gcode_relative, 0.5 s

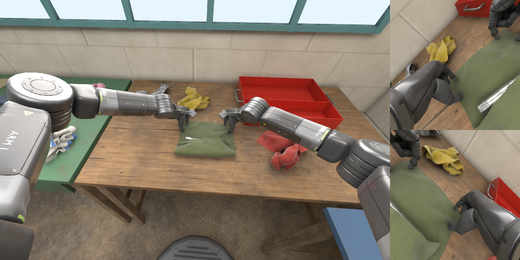R 608 -107 815, -2 9 -100, 97 26 1, 22, tips 15 21 124, 15 72 126, 6 43 74, -10 40 66, -21 39 60. L 609 89 816, -1 -9 -100, -96 26 -1, 23, tips 15 -17 124, 15 -66 126, 6 -44 74, -10 -40 66, -22 -39 60. Base. Head 4 46. Camera 95 6 1373, 66 5 -75, 7 -100 0

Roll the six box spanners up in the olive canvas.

T1 G91 G1 X0.0 Y0.0 Z0.0 A0.0 B0.0 C0.0 S7.9
T1 M100 (thumb) 0.2 7.1 -0.1
T1 M100 (index) 0.9 -9.4 -0.5
T2 G91 G1 X0.0 Y0.0 Z0.0 A0.0 B0.0 C0.0 S9.1
T2 M100 (thumb) 0.1 -4.3 0.4
T2 M100 (index) 1.1 10.1 0.2
